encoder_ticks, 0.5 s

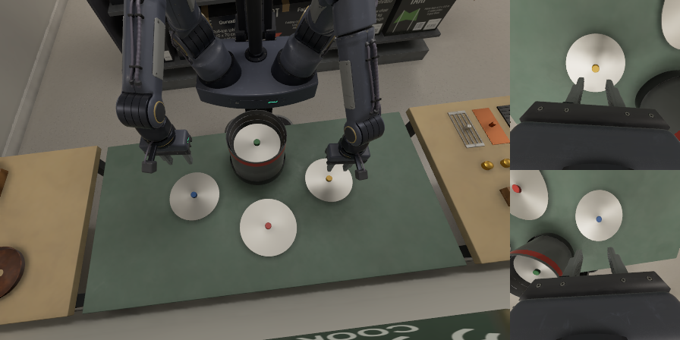R joints -40 35 -51 95 7 60 -9, 477 -219 237, 0 0 -100, 0 -100 0, 47. L joints -28 45 -48 104 19 40 -23, 460 259 118, 0 0 -100, 0 -100 0, 41. Torso joints 545. Base. Camera 773 17 831, -40 -3 -92, 1 100 -4
1595,2445,1472,3128,2131,2728,1950,47,1733,2557,1503,3227,2259,2506,1785,41,545,0,0,2048

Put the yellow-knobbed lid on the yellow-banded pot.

1595,2445,1472,3127,2131,2728,1950,47,1754,2578,1525,3231,2271,2477,1778,41,545,0,0,2048
